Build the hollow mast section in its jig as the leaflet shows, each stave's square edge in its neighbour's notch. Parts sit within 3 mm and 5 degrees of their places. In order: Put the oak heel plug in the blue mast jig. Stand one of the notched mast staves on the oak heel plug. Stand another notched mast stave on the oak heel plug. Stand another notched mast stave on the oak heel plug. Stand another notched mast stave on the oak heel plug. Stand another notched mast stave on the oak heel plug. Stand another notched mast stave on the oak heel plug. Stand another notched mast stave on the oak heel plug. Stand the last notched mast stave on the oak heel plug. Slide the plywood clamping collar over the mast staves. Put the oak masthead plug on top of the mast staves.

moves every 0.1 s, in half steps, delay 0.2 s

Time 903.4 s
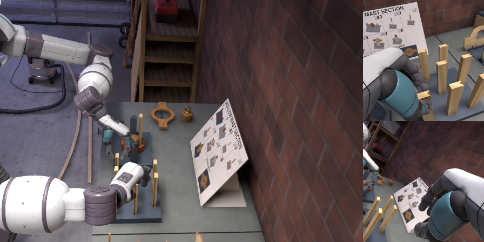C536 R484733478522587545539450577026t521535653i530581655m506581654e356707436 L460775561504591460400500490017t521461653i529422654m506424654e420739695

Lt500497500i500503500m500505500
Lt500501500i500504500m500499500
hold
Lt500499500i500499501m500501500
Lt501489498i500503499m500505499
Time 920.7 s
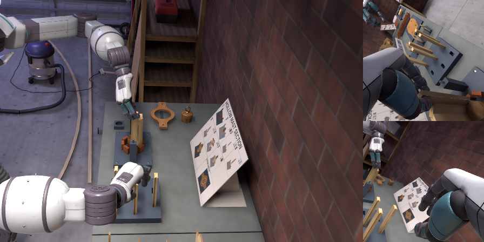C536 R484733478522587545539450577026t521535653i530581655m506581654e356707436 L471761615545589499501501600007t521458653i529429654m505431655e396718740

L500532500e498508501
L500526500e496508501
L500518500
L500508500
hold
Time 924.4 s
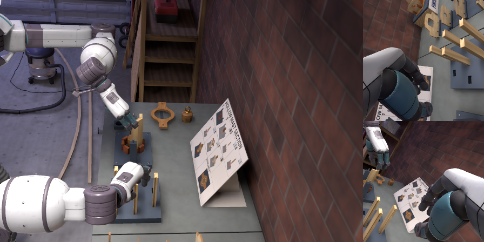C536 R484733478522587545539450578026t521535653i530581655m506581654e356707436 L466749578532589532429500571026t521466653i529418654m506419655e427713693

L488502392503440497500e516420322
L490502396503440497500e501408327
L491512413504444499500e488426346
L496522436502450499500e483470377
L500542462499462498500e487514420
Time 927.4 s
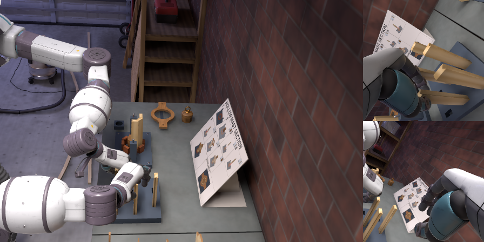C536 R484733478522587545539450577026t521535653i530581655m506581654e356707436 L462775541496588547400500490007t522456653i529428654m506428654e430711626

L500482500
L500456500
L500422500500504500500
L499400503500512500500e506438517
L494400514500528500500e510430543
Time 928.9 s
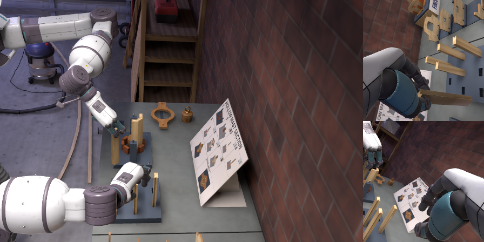C536 R484733478522587545539450577026t521535653i530581655m506581654e355707436 L456747568535588532432501573007t522456653i530428654m505429654e430688680

L485502583499560503500e430508642
L487502576499556503500e427500626
L489502571499552503500
L491504564499548504500
L492502559499544504500
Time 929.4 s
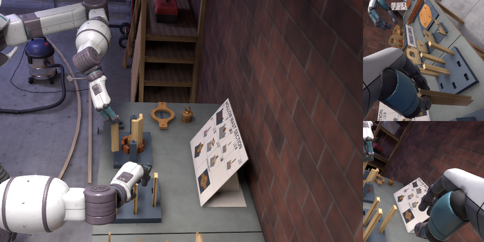C536 R484733478522587545539450577026t521535653i530581655m506581654e356707436 L452747588547588510479500598007t522456653i530428654m505429654e414691718

L494502554499540503500t501478492m501509496
L496502552501538502500
L495504550501536502500
L495502548499536503500e462512538
L495504548499538503500
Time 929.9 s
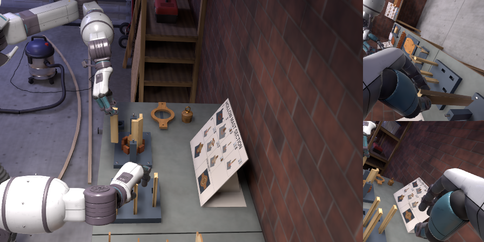C536 R484733478522587545539450577026t521535653i530581655m506581654e356707436 L450747603547588492518500598007t522456653i530428654m505429654e399692738

L496504546501538502500
L500510544501540502500
L509510539501542502500
L542516518501534502500e525522479
L570520494501524502500e549514457
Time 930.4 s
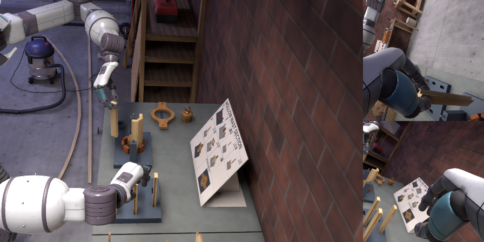C536 R484733478522587545539450577026t521535653i530581655m506581654e356707436 L448748614541588475552500585007t522456653i530428654m505429654e391698746

L555516488
L523506493503504501500
hold
hold
hold
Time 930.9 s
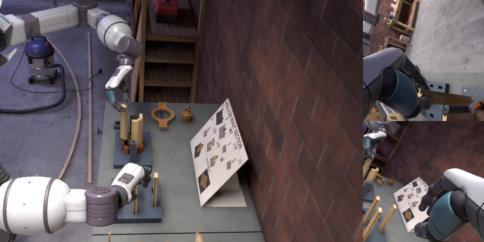C536 R485733478522587545539450577026t521535653i530581655m506581654e356707436 L459751614535588469565500576007t522456653i530428654m505429654e397702740

L503502501500498500500
L506504500
L507506502500500500500
L511508507498502501500
L518514511498504501500
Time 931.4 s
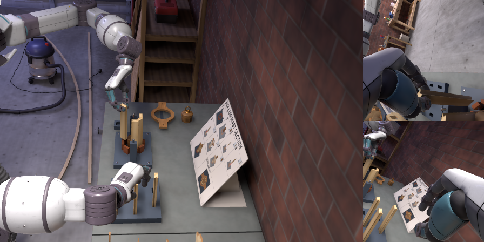C536 R484733478522587545539450577026t521535653i530581655m506581654e356707436 L459751614536588470564500577007t522456653i530428654m505429654e397702740

L523520512498504501500
L522524510
L517528507
L509528501
L504528501e503508497
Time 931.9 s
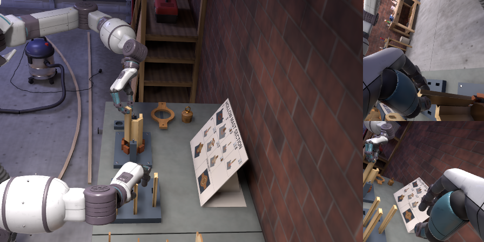C536 R484733478522587545539450577026t521535653i530581655m506581654e356707436 L464756617534588468566502575007t522456653i530428654m505429654e398705739

L502532499e501508497
L500534500e501512497
L500532500e501512497
L500532500e500514500
L500528500e499514498
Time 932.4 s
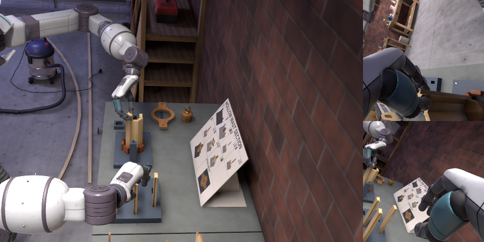C536 R484733478522587545539450577026t521535653i530581655m506581654e355707436 L465765617535588468566502575007t522456653i530428654m505429654e399709738

L498526501500502500500e499512498
L500518500e500506500
L500512500
hold
hold
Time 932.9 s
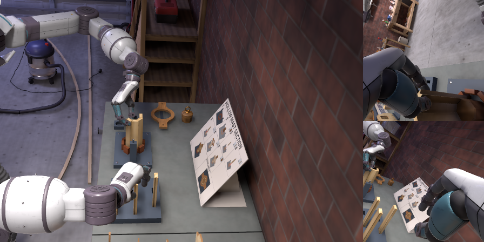C536 R484733478522587545539450577026t521535653i530581655m506581654e356707436 L465771617534588467567502574007t521456653i530428654m505429654e399712738

hold
R499500511 Lt500483495i499512496m501507497
R500500525 Lt500494499i500504499m500502499
R497500543497504499500e490492495 Lt500501500i500499500m500499500
R496500558493510498500e476486491 L501504502
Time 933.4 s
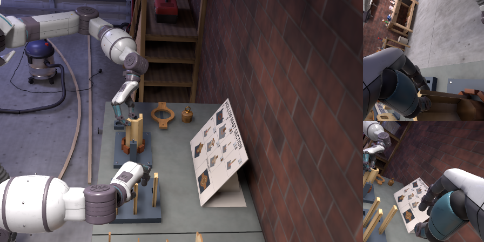C536 R484733480522587545539450577026t521535653i530581655m506581654e355707436 L465771617534588467567502574007t521456653i530428654m506429654e399712738

R492500568485524499500 Li500499500m500499500
R491500568479536499500 Lt500500499i500499500m500499500
R490498560478536497500 Lt500502500i500497500m500497500
R491496549480532496500 Lt500507500i500492500m500492500
R495498544480530498500 Lt500508500i500492500
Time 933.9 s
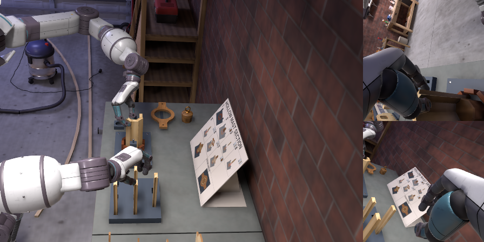C536 R483734495530591528554459574026t521535653i530581655m506581654e348703434 L465772617534588467567502574012t521458653i530426654m505426655e399712738

R496500541483530499500 Lt500505500i500495500
R499500542484530501500 L502500499i500499500
R496498541482528502500 L500496500
R497500543482530504500 L500478500
R498506545480532504500e545478517 L500456500498498501500
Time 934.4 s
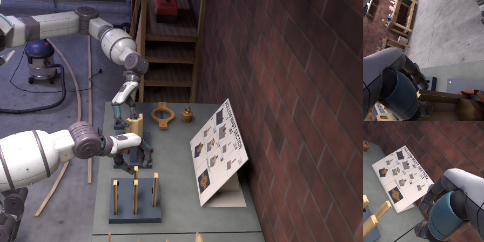C536 R482733506534594504573471562026t521535653i530581655m506581654e346699433 L465772617534588467567502574026t521465653i530418654m505419655e399712738

R500516552477536507500 L500420500499496503500
R500526559475542508500 L502396506499492504500e496454508
R501548561472546511500 L502398525499480511500e483450518
R502568558473548515500 L500418551498470520500e463462535
R502580546475544514500 L501450586493462523500e439482553
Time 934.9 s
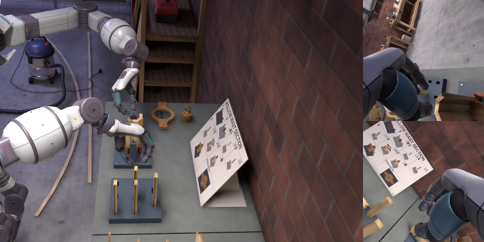C536 R481738518525594476591486538026t521535653i530581655m506581654e360695438 L465753618534589469562504578026t521465653i530419654m505419655e398705739

R504584530479536513500 L501480613491460524500e418498566
R501584515486522509500 L498496625488458523500e406508568
R499578504 L496496625488458521500e399508566
R497564497 L494500624487458519500e401508557
R497542497 L496500623485458519500e401508551
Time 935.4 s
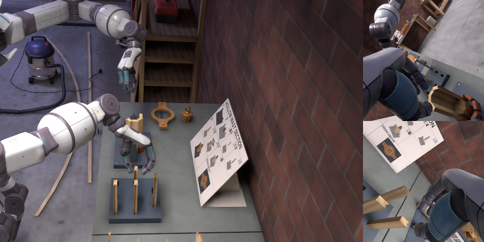C536 R481759526505590456600500510026t521535653i530581655m506581654e385696453 L464744645525593473528520594026t521465653i530419654m505419655e381701753

R499518498 L498500625483458518500e401504545
L498506629482460516500e403506538
L498504629479460513500e402504534
L496502625479458513500
L495504613478458511500
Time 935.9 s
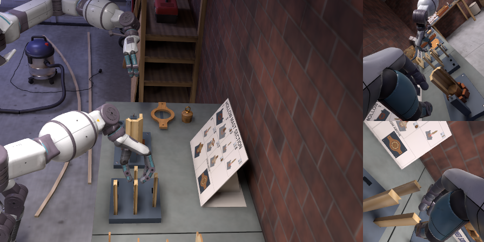C536 R481766525505590456600500510026t521535653i530581655m506581654e386700453 L463743679521592467486536592026t521465653i530419654m505419655e354703767

L497498594480460509500
L498502559485470505500
L498504526490480503500
L500504506496490501500
hold
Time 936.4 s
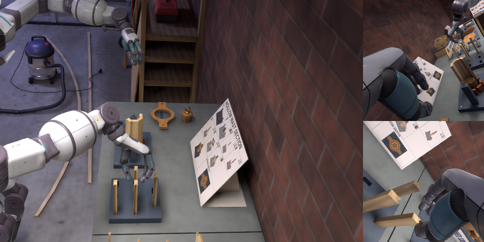C536 R481766525505590456600500510026t521535653i530581655m506581654e386700453 L462744703526587458455549574026t521465653i530419654m505419655e332703772

hold
hold
R500508500
R500518500
R499530498
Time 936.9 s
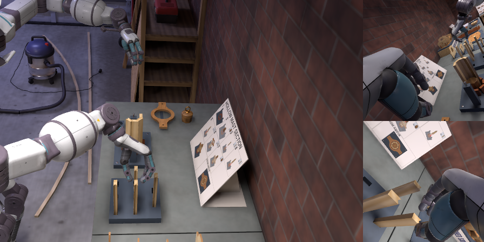C536 R481767525505590456600500510026t521535653i530581655m506581654e386700453 L462744703527587459452550572026t521465653i530419654m505419655e330703773

R499536498
R499530498
R500518500
R500506500 L500498500
R500504500
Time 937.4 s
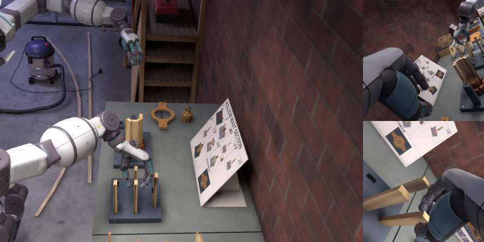C536 R481774525504590456600500510026t521535653i530581655m506581654e386703454 L462744703527587459452550573026t521465653i530419654m505419655e330703773

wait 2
Rt500502500i500498500m500499500
Rt500505500i500495500m500496500
Ri500495500
Rt500504500i500495500m500496500
Rt500504500i500494500m500496500
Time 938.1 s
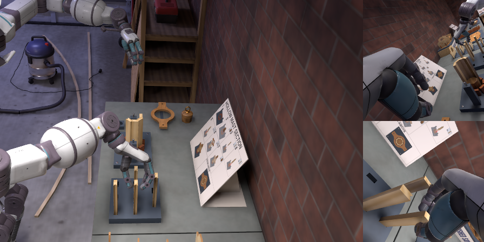C536 R481775525505590456600500510023t521536653i530580655m506580654e386704454 L462744703527587459452550573026t521465653i530419654m505419655e330703773

Ri500494500m500496500
Rt500503500i500494500m500496500
Rt500499500i500499499m500496500
Rm500496500
Rm500495500
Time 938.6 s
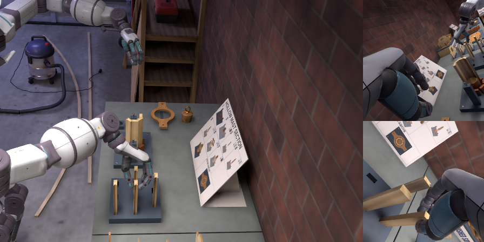C536 R481775525505590456600500510011t521541653i530572655m506574654e386704454 L462744703527587459452550573026t521465653i530419654m505419655e330703773

Rt501509498i500493499m500499500
Rt502519495i500488497m500498498
Rt502526492i500484495m500496497
Rt502524492m500494497
Ri499483494m500493497
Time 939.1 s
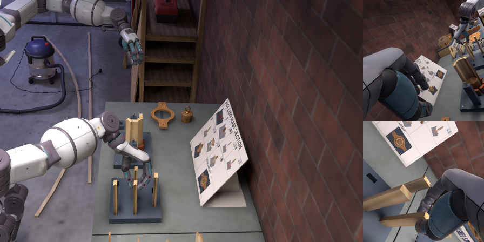C536 R481775525505590456600500510009t522542653i530570655m506571655e386704454 L462744703527587459452550573026t521465653i530419654m505419655e330703773

hold
hold
R500480500
R500456500e497476499
R500418500500496500500e492460494
R498392501501488502500e484454488
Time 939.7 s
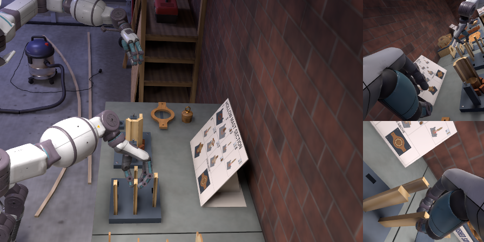C536 R481772525505590456600500510007t521543653i530570655m505571654e386704453 L462744703527587459452550573026t521465653i530419654m505419655e330703773

R496380501501472502500e468456479
R496374501500456500500e453454471
R495374497500444500500
R496380499501440502500
R490396516503438501500
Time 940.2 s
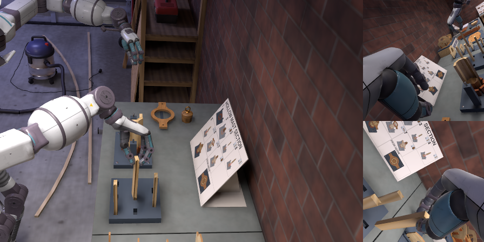C536 R481742525515589458594500535007t521543653i530570655m505571654e379692449 L462744703527587459452550573026t521465653i530419654m505419655e330703773

R483418539503438501500e472480486
R474454563503438501500e491488497
R470480581503438501500e506496504
R466498591503438501500
R464502591503438501500
